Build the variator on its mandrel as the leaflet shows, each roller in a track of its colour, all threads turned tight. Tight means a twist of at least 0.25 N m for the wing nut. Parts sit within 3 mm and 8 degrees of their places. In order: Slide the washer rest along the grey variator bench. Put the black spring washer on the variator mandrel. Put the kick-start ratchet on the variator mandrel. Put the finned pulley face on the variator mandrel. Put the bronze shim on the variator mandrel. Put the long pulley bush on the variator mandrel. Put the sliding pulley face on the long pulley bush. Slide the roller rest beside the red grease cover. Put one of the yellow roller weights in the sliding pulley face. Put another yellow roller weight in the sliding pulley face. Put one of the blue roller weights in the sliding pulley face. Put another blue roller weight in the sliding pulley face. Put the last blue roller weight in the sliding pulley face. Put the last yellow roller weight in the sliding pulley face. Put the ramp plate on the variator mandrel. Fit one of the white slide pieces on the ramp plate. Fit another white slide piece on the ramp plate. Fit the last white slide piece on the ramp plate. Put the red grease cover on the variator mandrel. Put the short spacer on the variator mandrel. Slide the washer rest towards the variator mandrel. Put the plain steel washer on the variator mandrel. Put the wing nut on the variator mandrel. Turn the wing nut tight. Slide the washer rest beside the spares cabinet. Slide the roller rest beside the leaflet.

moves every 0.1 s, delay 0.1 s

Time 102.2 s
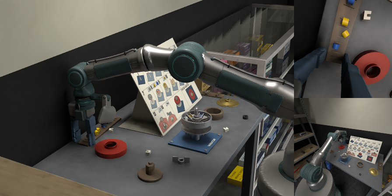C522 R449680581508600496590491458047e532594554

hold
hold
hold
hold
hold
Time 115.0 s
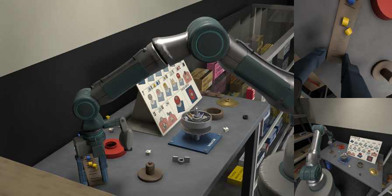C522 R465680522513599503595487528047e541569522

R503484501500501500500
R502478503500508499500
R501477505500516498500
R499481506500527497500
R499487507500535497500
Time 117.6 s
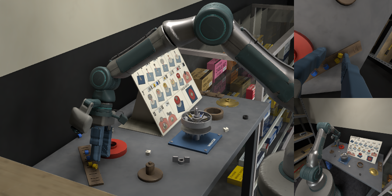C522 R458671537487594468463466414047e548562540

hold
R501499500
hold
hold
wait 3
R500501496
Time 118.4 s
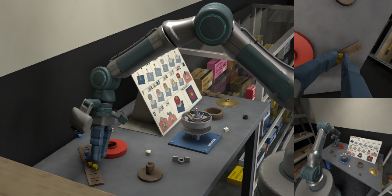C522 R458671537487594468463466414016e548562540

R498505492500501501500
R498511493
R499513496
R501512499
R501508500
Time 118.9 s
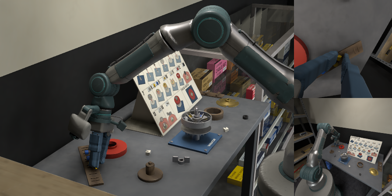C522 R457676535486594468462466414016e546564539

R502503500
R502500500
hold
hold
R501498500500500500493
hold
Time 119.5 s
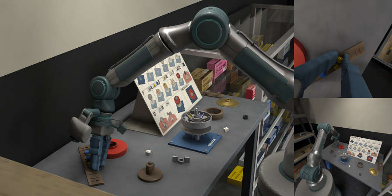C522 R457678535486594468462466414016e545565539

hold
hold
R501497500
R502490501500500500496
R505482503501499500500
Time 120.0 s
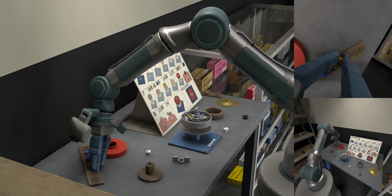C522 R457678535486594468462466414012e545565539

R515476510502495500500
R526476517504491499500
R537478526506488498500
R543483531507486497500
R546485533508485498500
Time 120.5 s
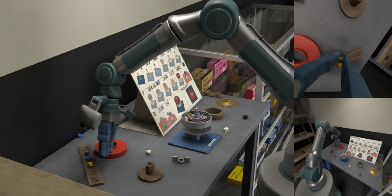C522 R467668542490596472472471409012e553557540

R546486533508485498500
R546485533508485499500
R546486534508485499500
R546485534509485499500
R546485534509485499500
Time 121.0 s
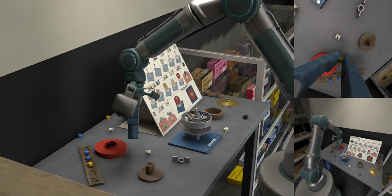C522 R490661558497599483497483401012e568546542

R546485534509485500500
R545486534508484501500
R544487534509482502500
R545489534510480502500
R546493534510483502500
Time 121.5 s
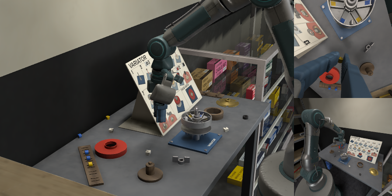C522 R513654575498600497526498403012e586537541

R545497533508487501500
R542502531506489501500
R536505528505490501500
R527506521505492501500
R518504513504495500500
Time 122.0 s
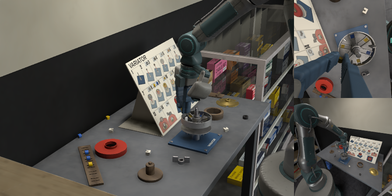C522 R535653591493599508549511413012e600532539

R509502506
hold
hold
hold
hold
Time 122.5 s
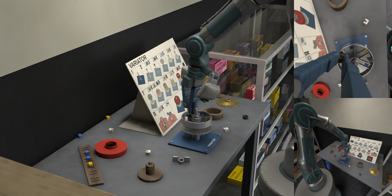C522 R539655594493599512552513416012e602532539

hold
hold
R500499499
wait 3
R502504499
R502508498
R502509499500500501500
R501506499
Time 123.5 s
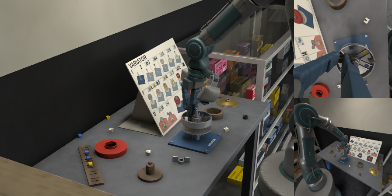C522 R539657594493599512552513416012e601532540

R501503500
hold
hold
R501499499500500500510
R501499499500500500503
hold
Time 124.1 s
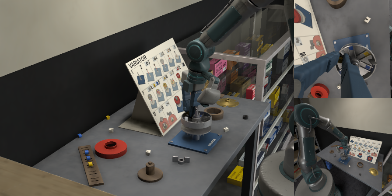C522 R539659594492599512552514416012e600532541

hold
hold
hold
hold
hold
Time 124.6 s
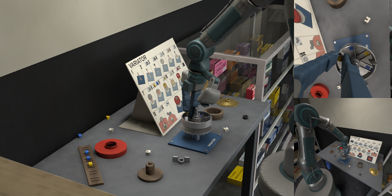C522 R539659594492599512552514416015e600532541

R501490500
R500479499
R496466496
R489463492
R475478482498502499500
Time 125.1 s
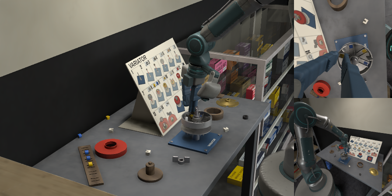C522 R539651594492599512552514416015e604531537

R461499473497504498500
R452513468496505497500
R451515467496505498500
R452515466496504499500
R453515466496504499500
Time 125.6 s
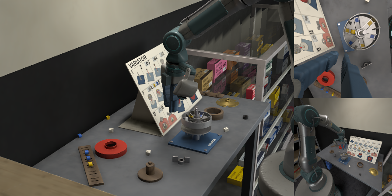C522 R519650581497600508547508412015e592534538

R453516467496504499500
R452516468496504499500
R452516467496504500500
R452516467496505500500
R453516467496505500500
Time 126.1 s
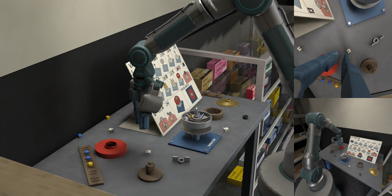C522 R494658565500600502541502409015e571543539

R452516468496504500500
R452515468496504500500
R453515468496504499500
R455515469496504500500
R459514472497504500500
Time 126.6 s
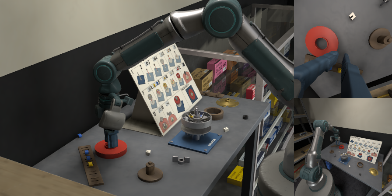C522 R468666548503600496533495406015e551558536

R470510479497503500500
R480506486498502501500
R491502494
hold
hold
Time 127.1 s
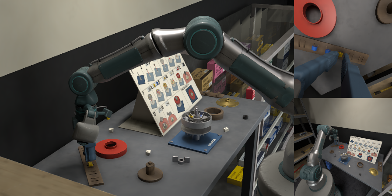C522 R454671539503600492529492405015e540570533

hold
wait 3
R501498501
hold
hold
hold
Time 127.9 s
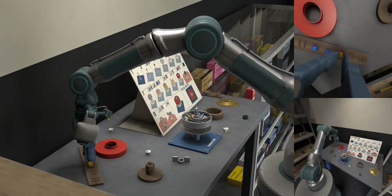C522 R454671539502600492529492405015e540570533

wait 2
R502503499
R503507498
R502512498
R501512499500501500500
R501511500
R502507500
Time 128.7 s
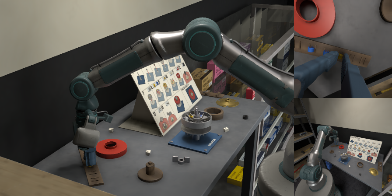C522 R454677539503600492528491404015e539572533

hold
hold
R501498500
R501499500
R501499500500500500494
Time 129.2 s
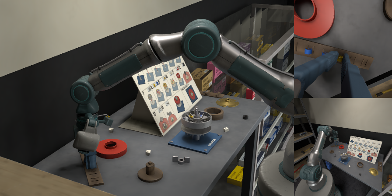C522 R454678539502600492528492404015e539573533

hold
hold
hold
R502497500
R503489501
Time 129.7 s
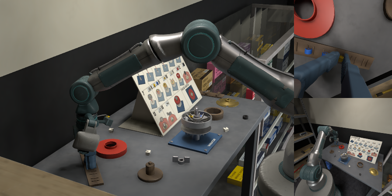C522 R454678539503600492528491404012e538573533

R506480502500501500496
R517475507500507500500
R529476513501514500500
R541478519502519501500
R549481522503523500500
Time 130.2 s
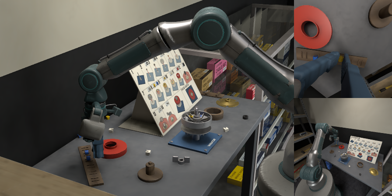C522 R462669542501600492515492401012e545564534

R553483524503525499500
R554484525503525499500
R554484525504525499500
R554484525504525498500
R554484525503525497500
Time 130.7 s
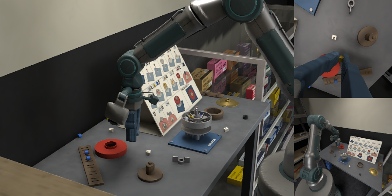C522 R489661554499600498471498404012e566546536

R554484525503525497500
R554483524503525497500
R554483524503525497500
R555484525503525497500
R555484525502525497500
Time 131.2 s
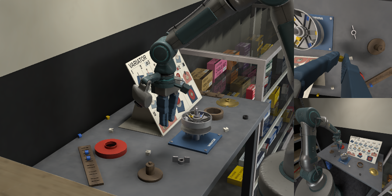C522 R517653566502600502432503427012e587535536

R555484525502525497500
R554484524502525496500
R550486523502527495500
R544492522502530495500
R534506522502527495500
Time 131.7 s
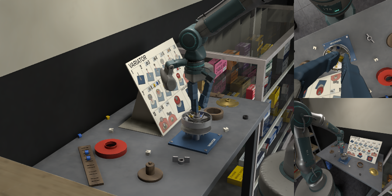C522 R546646579509600502405510472012e606530533

R523519522501521496500
R511523517501514497500
R503518511501510498500
R500509504
R500502501
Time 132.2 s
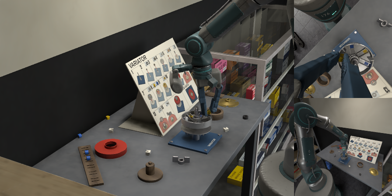C522 R552654586515599500401515496012e602531539

hold
hold
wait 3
R500499499
hold
hold
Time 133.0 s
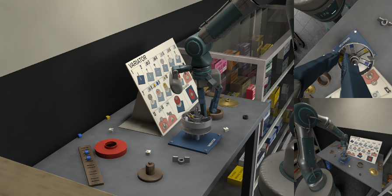C522 R552655586514599500401514496012e601532539

R501499499
hold
R501500499
R501504500
R502508500
R502509500
R501507500
hold
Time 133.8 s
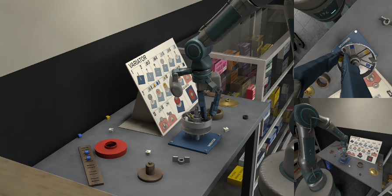C522 R552658586514599500401514496012e599532541

hold
hold
R501500499500500500510
R501500499500500500503
R500500499
hold
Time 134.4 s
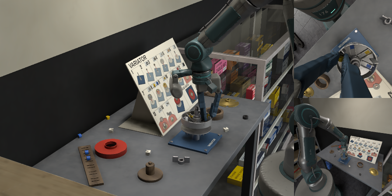C522 R552659586514599500401514496022e599532541

R499500500
hold
hold
R500500499
hold
hold
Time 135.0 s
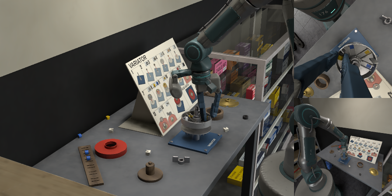C522 R552659586515599500401515496015e599533541

hold
R500491499
R500481499
R500468499500500501503
R497462498
R487465495500496501500
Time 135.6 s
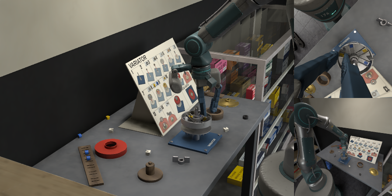C522 R551652586514599500401514496015e602531538

R475475490500490501500
R464491486499481502500
R457505483499474504500
R452513482499472505500
R451515480498473504500
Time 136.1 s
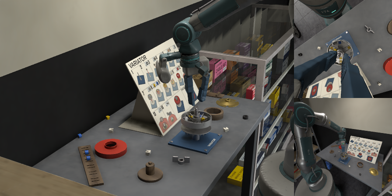C522 R537643582510599503405511472018e601531536

R450516480497473504500
R449516480497473504500
R450516480497474504500
R450516480497474504500
R450516480496474504500
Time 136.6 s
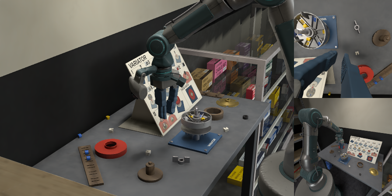C522 R511651572504600502428504431018e584537539

R450515480496474504500
R451516480496473504500
R451516480496473503500
R451516480496474502500
R450516480496474502500
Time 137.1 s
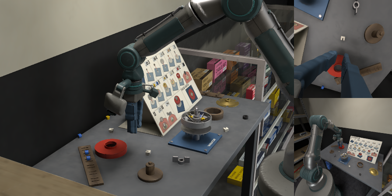C522 R485660562499600496468496405018e565548540

R451516480495474502500
R453515480495474501500
R457514482496476501500
R463512484497479501500
R474508489498485501500
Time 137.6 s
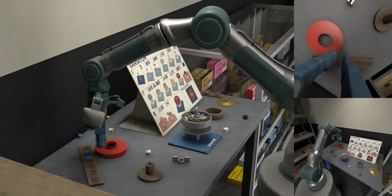C522 R459668552502599489513488402018e544567540

R484505493498491500500
R493501497
R498500500499499501500
R501498500500500501500
hold
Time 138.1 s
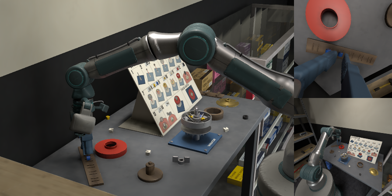C522 R451671549504599486528486405018e537577540

hold
R502503499
R503508497
R503512497
R502513499
